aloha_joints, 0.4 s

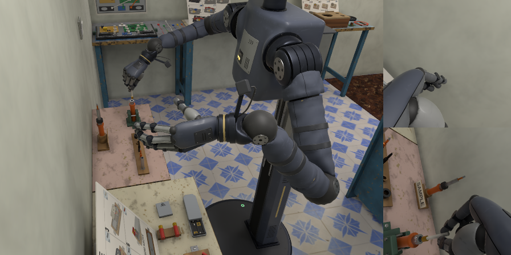R joints -4 69 -13 109 69 -34 -33, 496 -377 190, 32 -15 -93, 68 72 12, 0, tips 15 37 124, 17 55 126, 6 43 70, -10 41 61, -21 40 55. L joints -8 36 40 134 74 -59 82, 458 333 494, 55 -83 -5, -82 -55 16, 96, tips 15 12 123, 21 -106 124, 4 -106 125, -13 -107 122, -28 -104 102. Torso joints 840. Base. Camera 532 914 873, -20 -79 -58, -97 22 3
[-0.139, 0.628, 0.707, 2.335, 1.290, -1.022, 1.433, 1.00, 0.015, 0.012, 0.123, 0.021, -0.106, 0.124, 0.004, -0.106, 0.125, -0.013, -0.107, 0.122, -0.028, -0.104, 0.102, -0.063, 1.210, -0.230, 1.894, 1.201, -0.592, -0.568, 0.00, 0.015, 0.037, 0.124, 0.017, 0.055, 0.126, 0.006, 0.043, 0.070, -0.010, 0.041, 0.061, -0.021, 0.040, 0.055, 0.840, 0.000, 0.000, 0.000]

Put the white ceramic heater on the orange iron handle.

[-0.139, 0.628, 0.707, 2.336, 1.290, -1.022, 1.433, 1.00, 0.015, 0.012, 0.123, 0.021, -0.106, 0.124, 0.004, -0.106, 0.125, -0.013, -0.107, 0.122, -0.028, -0.104, 0.102, -0.088, 1.205, -0.225, 1.878, 1.237, -0.542, -0.608, 0.00, 0.015, 0.041, 0.123, 0.016, 0.051, 0.124, 0.006, 0.043, 0.070, -0.010, 0.041, 0.061, -0.021, 0.040, 0.055, 0.840, 0.000, 0.000, -0.001]
